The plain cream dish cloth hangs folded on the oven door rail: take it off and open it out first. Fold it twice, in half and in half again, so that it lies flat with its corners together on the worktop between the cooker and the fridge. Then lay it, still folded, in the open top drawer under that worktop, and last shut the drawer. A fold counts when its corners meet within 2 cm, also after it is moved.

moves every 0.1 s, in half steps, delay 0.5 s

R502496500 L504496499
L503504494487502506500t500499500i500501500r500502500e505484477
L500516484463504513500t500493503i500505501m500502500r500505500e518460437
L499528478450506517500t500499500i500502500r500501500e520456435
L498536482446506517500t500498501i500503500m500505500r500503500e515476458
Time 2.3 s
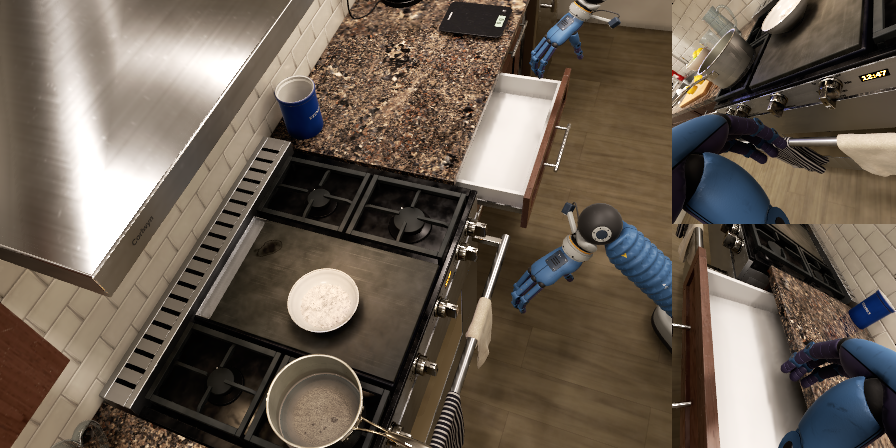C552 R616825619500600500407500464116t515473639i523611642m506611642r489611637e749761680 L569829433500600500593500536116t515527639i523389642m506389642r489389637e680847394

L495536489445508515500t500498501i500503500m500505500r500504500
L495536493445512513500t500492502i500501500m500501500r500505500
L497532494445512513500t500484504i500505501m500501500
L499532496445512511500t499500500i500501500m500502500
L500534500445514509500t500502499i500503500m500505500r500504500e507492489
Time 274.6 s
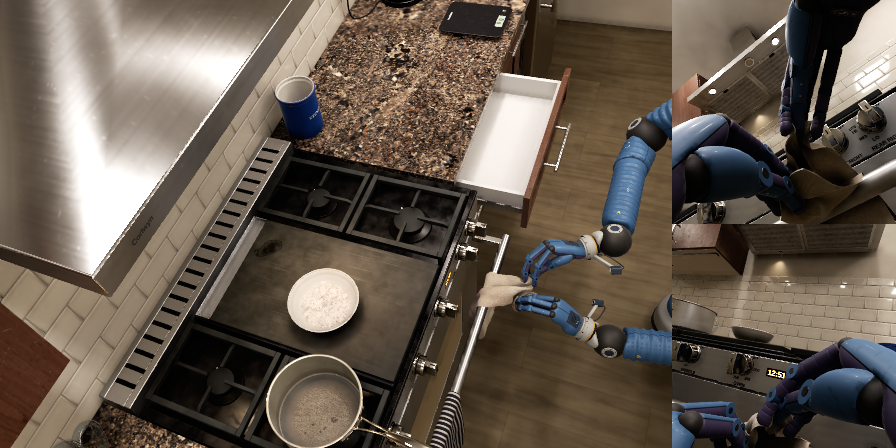C552 R571867461428551454433432530000t509547641i522538639m506555647r489545638e681877587 L564881455417525550530595503000t508464643i516455643m505451645r489458638e731873399

Rt498500500i500501499m500506501r500505500
Rt499500500i500500499m500504501r500504500
R510494507t500498500i500502499m500504500r500504500
R521492519i500501500m500501500r500502500
R527490525t500497500i500503500m500503500r500503500
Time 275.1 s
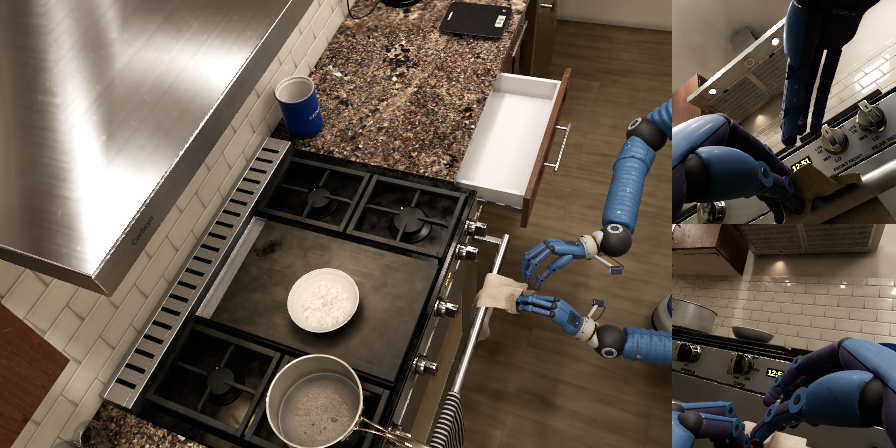C552 R571867461428551454433432530017t517524645i523558643m506553641r489555638e681877587 L564881455417525550530595503000t508464643i516455643m505451645r489458638e731873399

R527488525t500499500m500501500r500501500e508498530
R523494523502498502500t500497500i500503500m500503500r500503500
R517500521508496506500t500499500i500501500m500501500r500501500
R511504517517492513500t500497500i500503500m500503500r500503500
R507506514523488519500t500499500i500501500m500501500r500501500
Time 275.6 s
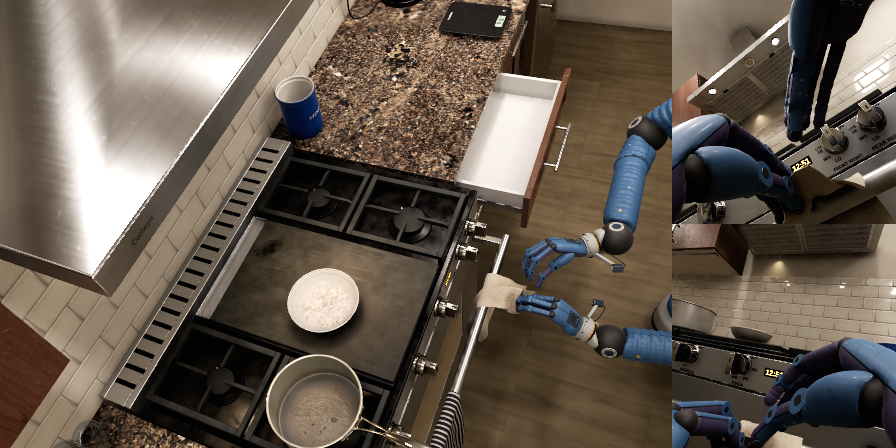C552 R573867463428551454433432530021t515523644i523559642m506560642r489561638e682878590 L564881455417525550530595503000t508464643i516455643m505451645r489458638e731873399

R503512512527486521500t500497500i500503500m500503500r500502500
R501514510527486523500t500498500i500501500m500501500e486474537
R499514512527486523500t500497500i500503500m500503500r500502500e486472537
R501514512527486523500i500501500m500501500e488474535
R501514510527486521500t500497500i500502500m500502500r500503500
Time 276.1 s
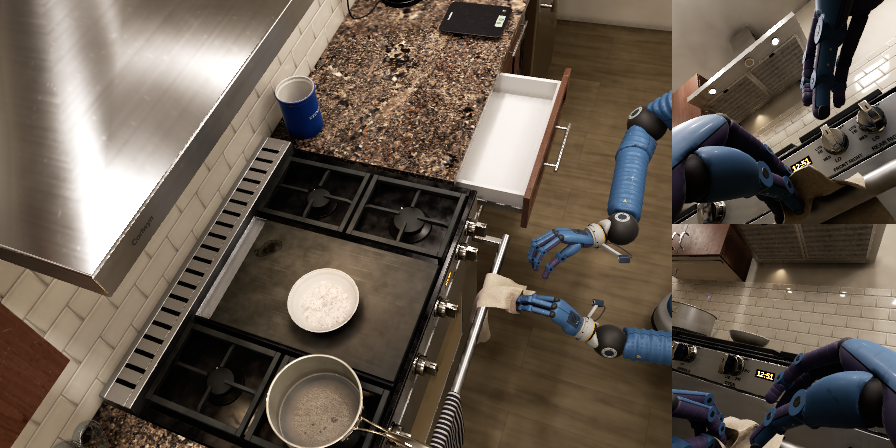C552 R578866469427551454435429525026t515521644i523562642m506562642r489563638e684876599 L564881455417525550530595503000t508464643i516455643m505451645r489458638e731873399

R498516508527486521500t500499500r500502500
R492520508517488519500t500498500i500503500m500503500r500502500
R490526507503492514500i500501500m500501500
R486530505495494512500t500497500i500502500m500503500r500502500
R486530503493492512500m500502500e499506490
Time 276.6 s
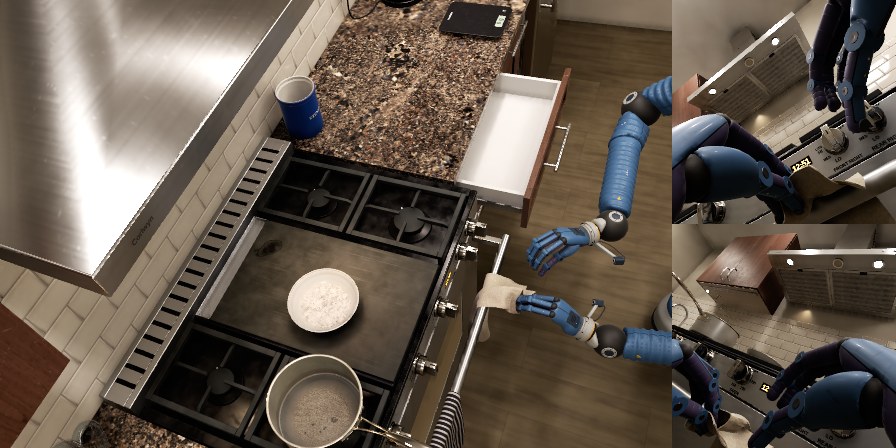C552 R578871473422546457451413495034t515517644i523566642m506566642r489566638e681870609 L564881455417525550530595503000t508464643i516455643m505451645r489458638e731873399

R492518502
R498504500498498502500i500501500
hold
hold
hold
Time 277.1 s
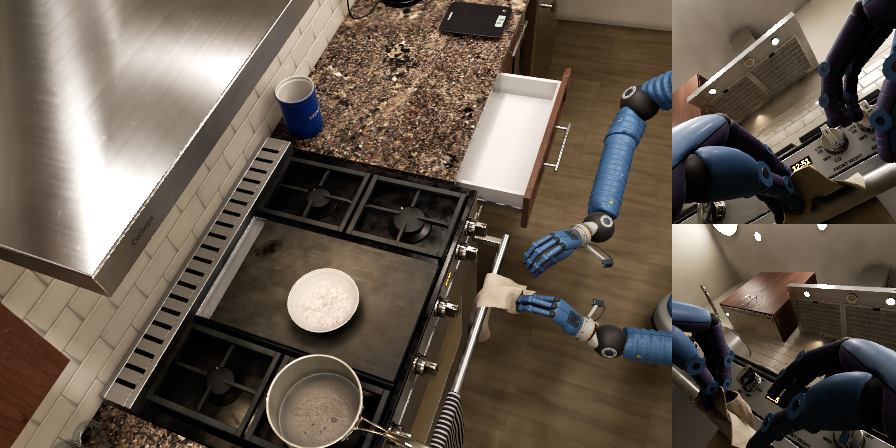C552 R575878475419538455467408481039t515514644i523568642m506569642r489569638e682868612 L564881455417525550530595503000t508464643i516455643m505451645r489458638e731873399

R502496500
R496500498500500502500t500502500i500498500m500497500r500497500
R482508493496500506500i500499500m500499500
R471514487494500508500t500509501i499495499m500498499r500497500
R473508485t500501500i500498500m500498500
R479496483i500500501m500499500r500498500
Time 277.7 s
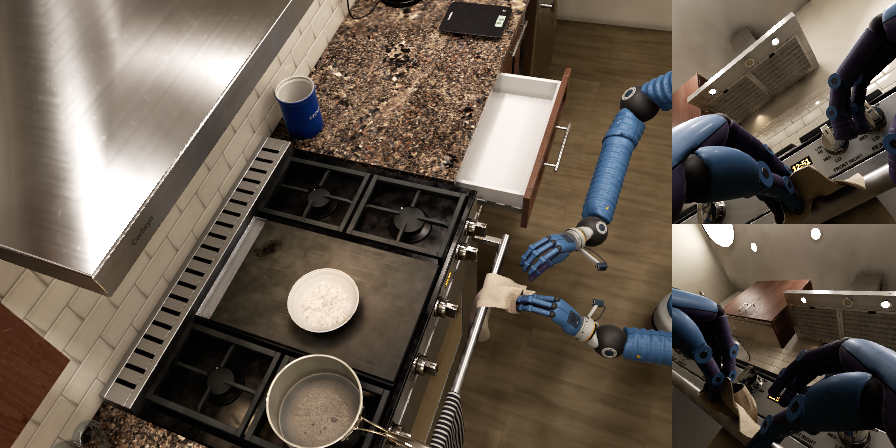C552 R573880475419534452470406483043t515513644i523570642m506570642r489570638e681868612 L564881455417525550530595503000t508464643i516455643m505451645r489458638e731873399

R487488485t500506500i500497500m500498500
R491480490t500499500i500499500m500499500
R498470496t500502500i500497500m500496500r500498500
R500466496t500504500i500497499m500498500r500495500
R500470496500500502500t500499499i500499500m500500501r500499500
